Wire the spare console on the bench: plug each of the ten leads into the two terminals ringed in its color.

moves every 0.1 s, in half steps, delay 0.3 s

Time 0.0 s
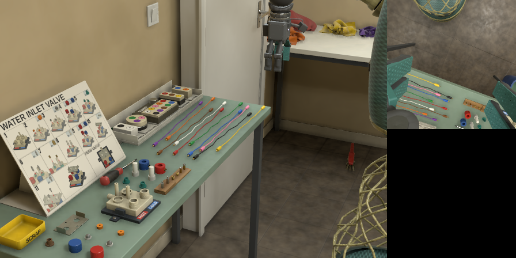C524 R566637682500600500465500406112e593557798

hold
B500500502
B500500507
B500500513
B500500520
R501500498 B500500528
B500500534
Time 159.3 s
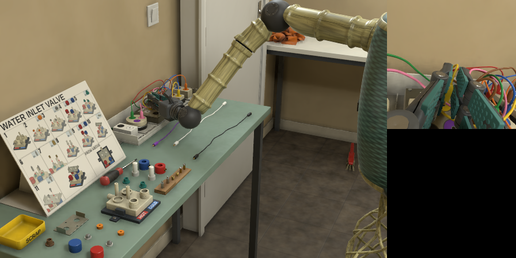C524 R457702774436500577577500564010e573613750

R483500520
R484500518
R487500513
R493500508
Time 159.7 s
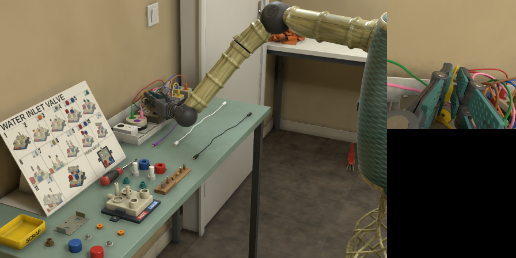C524 R453702778436500577577500564010e572615750

hold
R502498501
R513498485
R526498471
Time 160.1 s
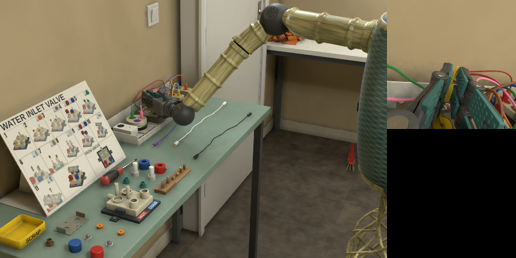C524 R451702780436500577577500564010e572616749

R528496467
R521496473e501482498
R511498485e499490497
Re502496501
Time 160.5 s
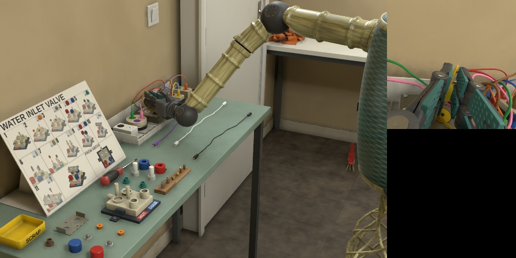C524 R455702777436500577577500564010e572615750

hold
R500500500
hold
hold
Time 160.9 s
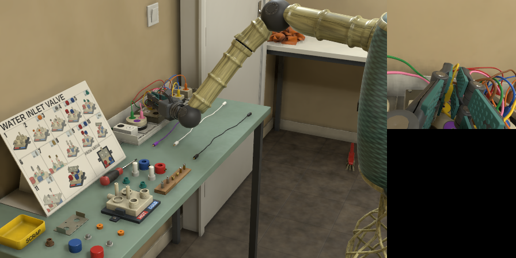C524 R457702774436500577577500564010e573613750

R500500500
R501502498
R499502496
R496500492
R497500491
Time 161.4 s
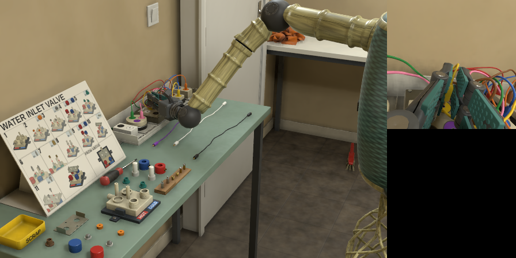C524 R457702774436500577577500564010e573613750

R497500491
R495500490
R495498490
hold
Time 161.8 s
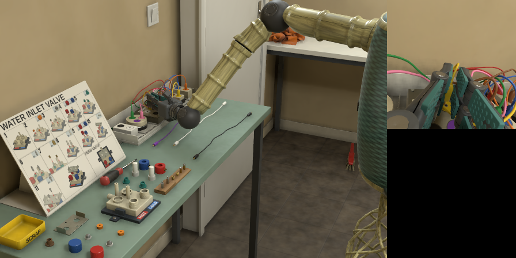C524 R456702773436500577577500564010e572613750

R499500496
R499500497
hold
R503498505
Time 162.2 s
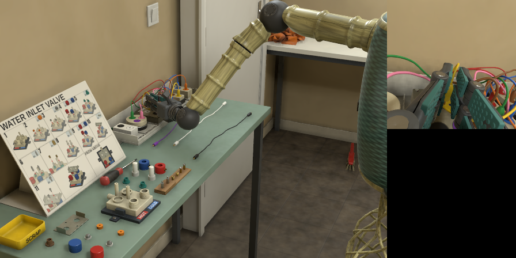C524 R456702771436500577577500564010e571614749

R506498513
R508496515
R506498513
R504498508
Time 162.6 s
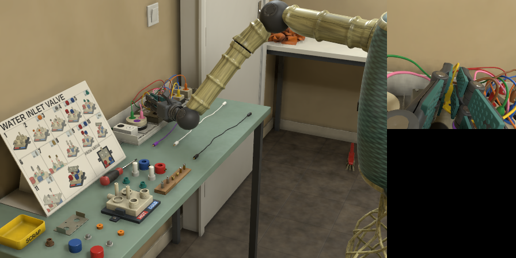C524 R456702772436500577577500564010e571614749

hold
hold
hold
R501500498
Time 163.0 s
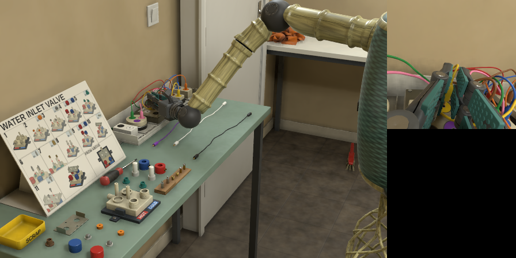C524 R457702774436500577577500564010e573613750

R501502498501500503500
R500506500
R500510500
R501512498
R501518498499500497500
R501526498497500497500
